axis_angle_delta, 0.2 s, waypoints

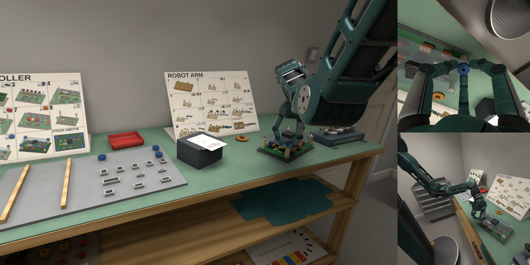R 458 -303 72, 0 0 -100, -12 99 0, 26, tips 0 -22 152, 19 11 152, -18 11 152. Base. Camera -7 290 365, 83 -43 -36, -45 -89 3

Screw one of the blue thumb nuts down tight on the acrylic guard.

position: 0.0 -0.1 0.0; rotation: -0.01 -0.01 1.00 32.1; gripper: 2.8; thumb: 0.0 0.0 0.0; index: 0.1 0.1 0.0; middle: 0.0 0.0 0.0
base: 0.0 0.0 0.0
